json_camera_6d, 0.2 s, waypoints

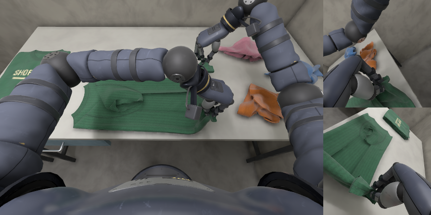R 171 -190 562, 9 51 86, -100 4 8, 0, tips 16 34 124, 21 49 125, 2 50 126, -13 47 122, -28 49 110. L 163 15 444, 11 50 86, -99 6 9, 2, tips 15 -32 125, 22 -49 125, 6 -51 126, -13 -47 122, -28 -49 110. Base. Head 0 60. Camera 1334, 0 -50 -87
{"right": {"position": [0.171, -0.190, 0.562], "rotation": [-0.009, 0.861, -0.508, -0.996, 0.037, 0.081], "gripper": 0.000, "thumb": [0.016, 0.034, 0.124], "index": [0.021, 0.049, 0.125], "middle": [0.002, 0.050, 0.126], "ring": [-0.013, 0.047, 0.122], "little": [-0.028, 0.049, 0.110]}, "left": {"position": [0.163, 0.015, 0.444], "rotation": [0.003, 0.865, -0.501, -0.994, 0.055, 0.090], "gripper": 0.002, "thumb": [0.015, -0.032, 0.125], "index": [0.022, -0.049, 0.125], "middle": [0.006, -0.051, 0.126], "ring": [-0.013, -0.047, 0.122], "little": [-0.028, -0.049, 0.110]}, "base": [0.000, 0.000, 0.000], "head": [-0.002, 1.048]}

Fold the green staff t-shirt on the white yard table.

{"right": {"position": [0.146, -0.201, 0.544], "rotation": [-0.008, 0.866, -0.500, -0.996, 0.037, 0.081], "gripper": 0.000, "thumb": [0.019, 0.066, 0.110], "index": [0.019, 0.031, 0.116], "middle": [0.005, 0.040, 0.121], "ring": [-0.013, 0.047, 0.122], "little": [-0.028, 0.049, 0.109]}, "left": {"position": [0.139, 0.003, 0.425], "rotation": [-0.006, 0.866, -0.501, -0.993, 0.052, 0.102], "gripper": 0.000, "thumb": [0.019, -0.069, 0.109], "index": [0.018, -0.030, 0.116], "middle": [0.005, -0.040, 0.121], "ring": [-0.013, -0.047, 0.121], "little": [-0.028, -0.049, 0.110]}, "base": [0.000, 0.000, 0.000], "head": [-0.002, 1.048]}
